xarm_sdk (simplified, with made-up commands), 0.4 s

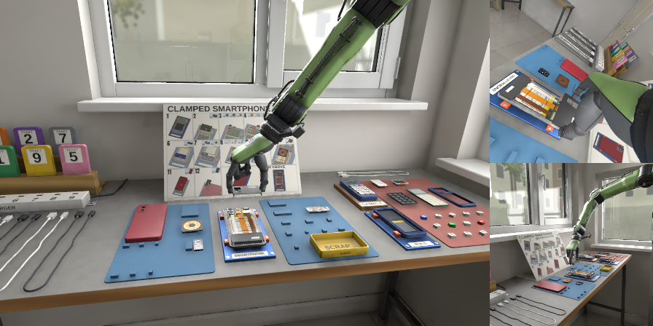R 263 -556 86, 0 0 -100, 100 -1 0, 45, tips 15 6 125, 15 87 125, 6 45 62, -11 43 55. Base. Camera 383 94 375, -16 -93 -32, -99 17 2
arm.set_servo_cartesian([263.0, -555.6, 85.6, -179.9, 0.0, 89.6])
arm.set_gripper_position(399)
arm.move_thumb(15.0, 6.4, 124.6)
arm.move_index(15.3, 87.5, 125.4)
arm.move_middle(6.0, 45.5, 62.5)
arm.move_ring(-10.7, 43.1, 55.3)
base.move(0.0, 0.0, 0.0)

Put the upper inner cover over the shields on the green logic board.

arm.set_servo_cartesian([282.4, -549.0, 96.8, -180.1, -0.1, 89.6])
arm.set_gripper_position(265)
arm.move_thumb(16.0, 18.5, 124.4)
arm.move_index(16.0, 75.5, 125.4)
arm.move_middle(6.0, 45.5, 62.4)
arm.move_ring(-10.7, 43.2, 55.2)
